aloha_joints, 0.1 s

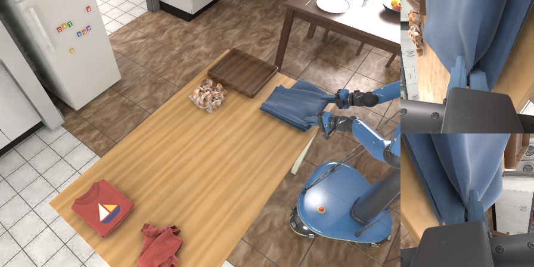R joints -44 -24 88 -72 -39 4, 379 -109 51, 85 0 -53, 53 -1 85, 8. L joints -49 -22 87 -71 -43 5, 381 86 52, 85 -1 -52, -52 1 -85, 8. Torso joints 845. Base. Camera 196 1143 1213, 39 -45 -80, -78 -63 -2
[-0.858, -0.386, 1.511, -1.233, -0.745, 0.085, 0.08, -0.772, -0.424, 1.533, -1.248, -0.676, 0.073, 0.08, 0.845, 0.000, 0.000, 0.000]

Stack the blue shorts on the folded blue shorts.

[-0.857, -0.386, 1.512, -1.226, -0.746, 0.078, 0.05, -0.774, -0.423, 1.533, -1.245, -0.680, 0.071, 0.05, 0.844, 0.000, 0.000, 0.000]
